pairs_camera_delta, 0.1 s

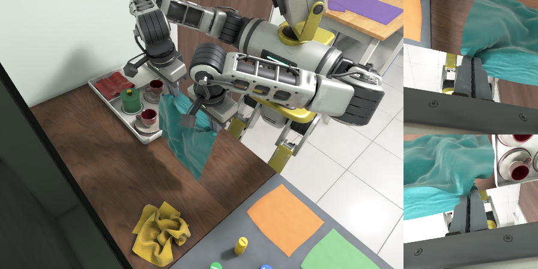R -78 -120 744, 12 52 85, -67 -58 45, 2. L 35 -22 668, 12 51 85, -67 -59 44, 2. Base. Camera 750, 5 -65 -76

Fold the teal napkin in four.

R: position x=+28 y=-15 z=+4 rotation rx=+1.3 ry=+1.2 rz=-1.1 grip=+3 | L: position x=+29 y=-14 z=+3 rotation rx=+1.1 ry=+1.4 rz=-1.1 grip=-2 | base forward=+0 left=+0 turn_left=+0.0
